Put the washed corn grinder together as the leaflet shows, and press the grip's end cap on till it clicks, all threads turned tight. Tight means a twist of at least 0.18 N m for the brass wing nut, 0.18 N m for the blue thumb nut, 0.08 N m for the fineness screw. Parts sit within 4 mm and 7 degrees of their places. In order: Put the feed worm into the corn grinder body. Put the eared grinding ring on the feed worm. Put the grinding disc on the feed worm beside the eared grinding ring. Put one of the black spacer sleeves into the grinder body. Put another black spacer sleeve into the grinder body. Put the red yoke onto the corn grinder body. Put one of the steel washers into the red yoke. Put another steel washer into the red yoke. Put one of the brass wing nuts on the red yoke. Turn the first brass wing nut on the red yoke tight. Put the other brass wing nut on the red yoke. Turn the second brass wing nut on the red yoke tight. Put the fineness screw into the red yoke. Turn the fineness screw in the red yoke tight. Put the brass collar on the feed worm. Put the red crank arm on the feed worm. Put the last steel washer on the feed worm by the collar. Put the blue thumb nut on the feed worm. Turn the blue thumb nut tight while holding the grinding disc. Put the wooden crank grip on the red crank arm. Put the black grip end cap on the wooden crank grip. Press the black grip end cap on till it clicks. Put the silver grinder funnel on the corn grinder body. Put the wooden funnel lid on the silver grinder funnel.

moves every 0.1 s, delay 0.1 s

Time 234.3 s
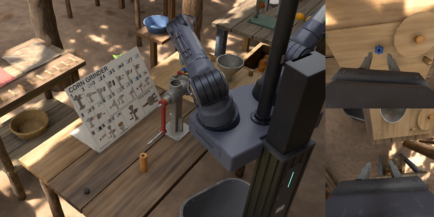C540 R630683645500600500422500563052e680637586 L527752640500600500576500565043e515664567

L499500499
hold
hold
hold
L499499498
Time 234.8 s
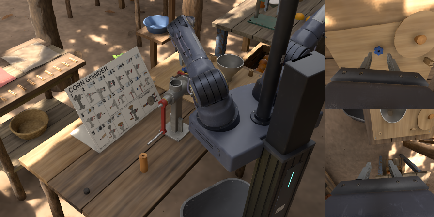C540 R630683645500600500422500563052e680637586 L527753640500600500577500564043e516666567

L499498498
L499498498
hold
hold
hold
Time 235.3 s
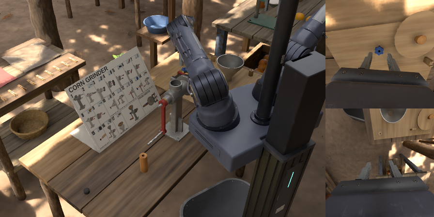C540 R630683645500600500422500563052e680637586 L527752640500600500577500564043e516665567

hold
L499507498
L499516498500499500500e498514502
L498520498
L499518498
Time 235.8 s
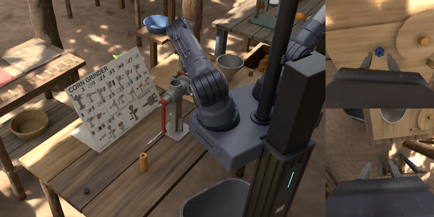C540 R630683645500600500422500563052e680637586 L526757640500600500576500565043e515668567

L499517498
L500515498
L500508499
hold
L500499498
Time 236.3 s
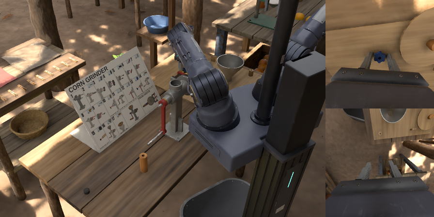C540 R630683645500600500422500563052e680637586 L526764640500600500576500565043e516674568

L500499498500500500460
L499499498500500500460
L500499498500500500460
hold
L500499499501500500469
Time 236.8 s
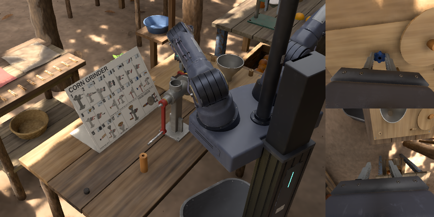C540 R630683645500600500422500563052e680637586 L526764639500600500576500565031e516674568

hold
hold
hold
hold
hold
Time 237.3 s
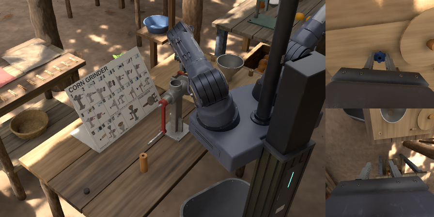C540 R630683645500600500422500563052e680637586 L526764639500600500576500565030e516673568

hold
hold
hold
hold
hold
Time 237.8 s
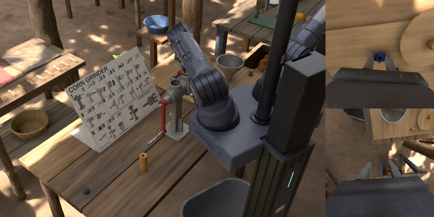C540 R630683645500600500422500563052e680637586 L526764639500600500576500565030e516673568

hold
hold
hold
hold
hold
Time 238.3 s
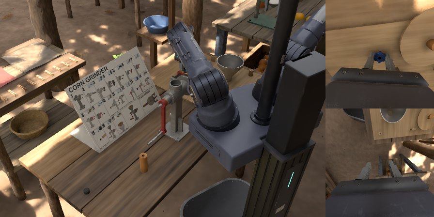C540 R630683645500600500422500563052e680637586 L526764639500600500576500565030e516673568

hold
hold
hold
hold
hold
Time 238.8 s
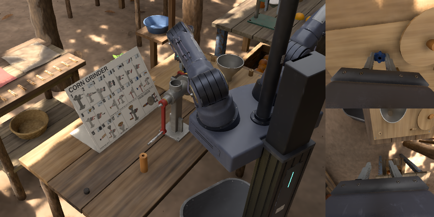C540 R630683645500600500422500563052e680637586 L526764639500600500576500565030e516673568

hold
hold
hold
hold
hold
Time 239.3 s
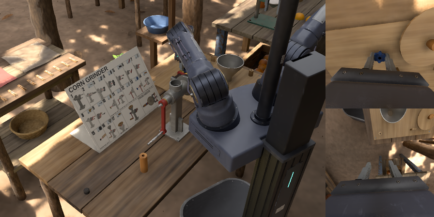C540 R630683645500600500422500563052e680637586 L526764639500600500576500565030e516673568

hold
hold
hold
hold
hold
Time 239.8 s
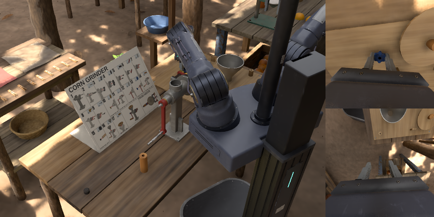C540 R630683645500600500422500563052e680637586 L526764639500600500576500565030e516673568

hold
hold
hold
L500487499
L499475498500499499500
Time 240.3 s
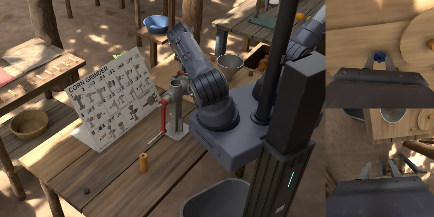C540 R630683645500600500422500563052e680637586 L526764639500600500576500565030e516673568

L495470494502495498500
L490475486504490496500
L482478474507483493500
L476479463508478490500
L474479455508476488500
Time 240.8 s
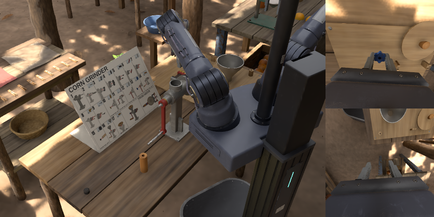C540 R630683645500600500422500563052e680637586 L521751632506599509562489578030e505657561

L475479452507475486500e455462449
L476477450507473485500e458467444
L478477451506473483500
L480476452505475482500
L482476453505475481500
